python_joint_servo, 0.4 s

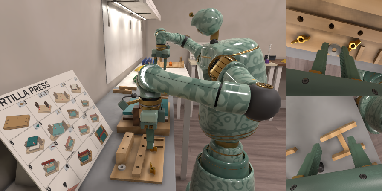R joints 142 65 -105 127 -107 119 -53, 393 -280 182, 1 0 -100, -96 29 -1, 50. L joints 137 98 -117 116 -133 121 -22, 374 488 64, -1 0 -100, 1 -100 0, 23. Torso joints 227. Base. Camera 312 1071 397, 14 -95 -29, -99 -14 -1
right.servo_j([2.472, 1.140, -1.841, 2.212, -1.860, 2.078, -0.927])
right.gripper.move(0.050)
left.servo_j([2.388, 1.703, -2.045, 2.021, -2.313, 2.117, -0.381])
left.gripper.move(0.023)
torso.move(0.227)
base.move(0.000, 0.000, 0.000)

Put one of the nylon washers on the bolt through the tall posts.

left.servo_j([2.388, 1.704, -2.045, 2.025, -2.314, 2.113, -0.377])
left.gripper.move(0.000)
base.move(-0.046, 0.024, 0.005)
